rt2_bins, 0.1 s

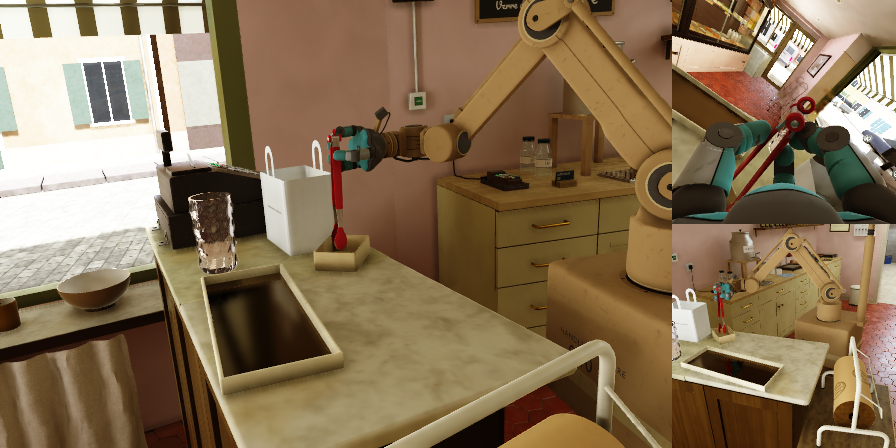R 533 -432 260, 96 28 0, 28 -95 11, 18, tips 0 -26 118, 14 8 114, -14 8 114. Camera 747 740 410, -17 -95 -26, -98 19 -7

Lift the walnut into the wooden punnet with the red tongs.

0 128 128 123 128 128 128 249 128 128 128 128 128 128 128 128 128
